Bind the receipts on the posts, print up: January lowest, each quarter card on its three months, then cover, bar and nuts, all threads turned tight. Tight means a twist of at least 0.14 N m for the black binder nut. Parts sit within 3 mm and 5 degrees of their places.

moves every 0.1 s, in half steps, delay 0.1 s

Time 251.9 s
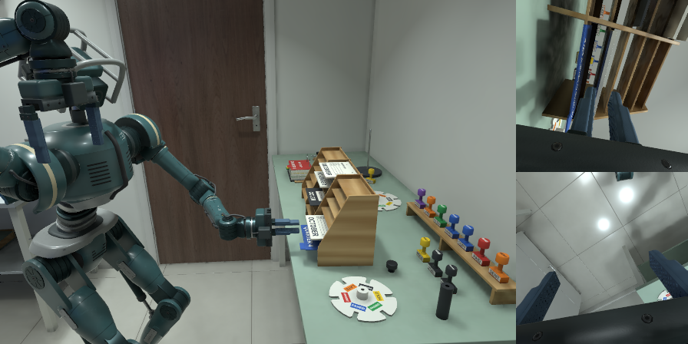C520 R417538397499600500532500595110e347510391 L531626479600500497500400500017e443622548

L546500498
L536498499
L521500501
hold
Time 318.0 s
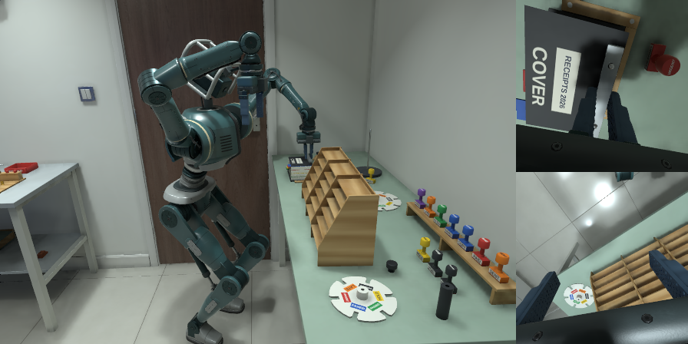C520 R497546501499600500533500594110e426518497 L558625649500600500600500503015e518529698

L500508500
hold
hold
hold
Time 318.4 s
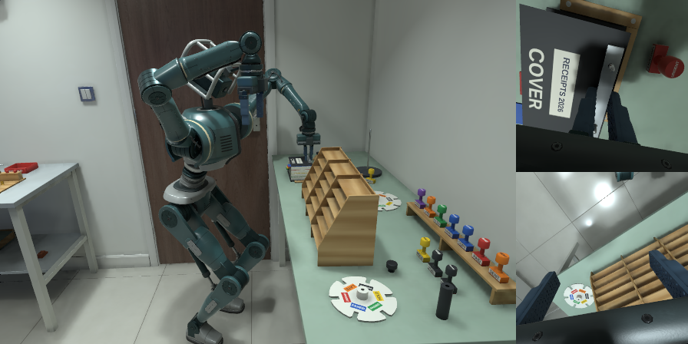C520 R497546501499600500533500594110e426518497 L558627649500600500600500502015e518529698

L500500500500500500519
hold
hold
hold
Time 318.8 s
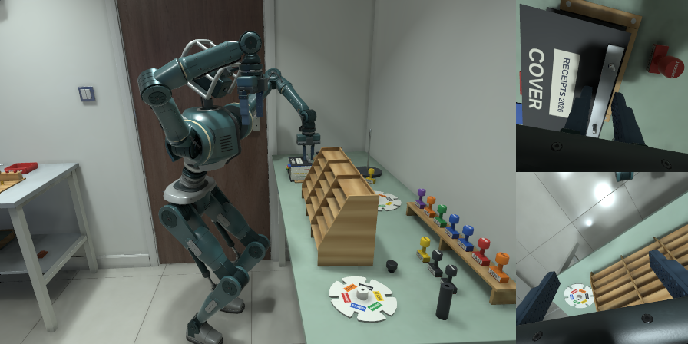C520 R497546501499600500533500594110e426518497 L558627649500600500600500502030e518529698

hold
hold
Le500492491
Le497478477
Le496468466
